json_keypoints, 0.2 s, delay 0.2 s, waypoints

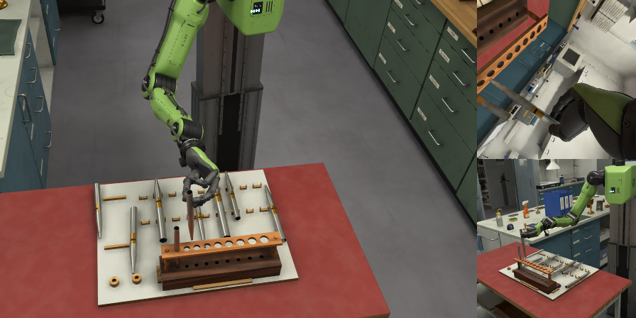R 637 -385 1214, 73 -68 -5, 68 73 0, 9, tips 15 34 124, 23 59 125, 7 58 125, -10 36 64. Base. Camera 1464 -651 2167, -66 31 -68, 36 93 6
{"arm": {"points": [549.5, -303.6, 1219.4, 627.4, -395.9, 1213.6, 647.4, -374.3, 1213.6], "thumb": [15.1, 34.0, 123.8], "index": [23.2, 58.5, 125.4], "middle": [6.5, 58.4, 125.4], "ring": [-9.6, 35.5, 63.9]}, "base": [0.0, 0.0, 0.000]}

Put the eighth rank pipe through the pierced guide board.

{"arm": {"points": [558.6, -312.0, 1208.8, 639.8, -401.0, 1207.7, 653.4, -386.4, 1207.3], "thumb": [17.0, 54.5, 116.6], "index": [21.8, 47.9, 121.7], "middle": [6.0, 49.4, 120.8], "ring": [-9.7, 35.5, 64.0]}}
